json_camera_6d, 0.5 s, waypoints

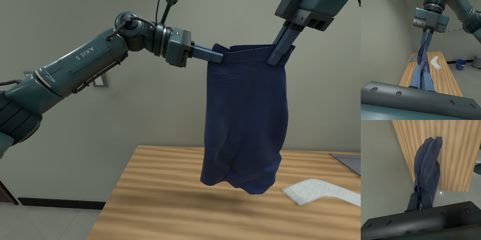R 224 -152 333, -18 68 71, -5 71 -70, 6. L 91 -160 343, 97 20 13, -5 72 -69, 5. Base. Head 3 26. Camera 1378, 0 -90 -44
{"right": {"position": [0.224, -0.152, 0.333], "rotation": [0.982, 0.160, 0.099, -0.045, 0.713, -0.700], "gripper": 0.006}, "left": {"position": [0.091, -0.160, 0.343], "rotation": [0.234, -0.664, -0.710, -0.054, 0.720, -0.692], "gripper": 0.005}, "base": [0.000, 0.000, 0.000], "head": [0.051, 0.452]}

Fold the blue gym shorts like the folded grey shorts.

{"right": {"position": [0.226, -0.153, 0.333], "rotation": [0.982, 0.160, 0.097, -0.048, 0.714, -0.698], "gripper": 0.006}, "left": {"position": [0.088, -0.160, 0.343], "rotation": [0.240, -0.663, -0.709, -0.051, 0.721, -0.691], "gripper": 0.005}, "base": [0.000, 0.000, 0.000], "head": [0.051, 0.452]}
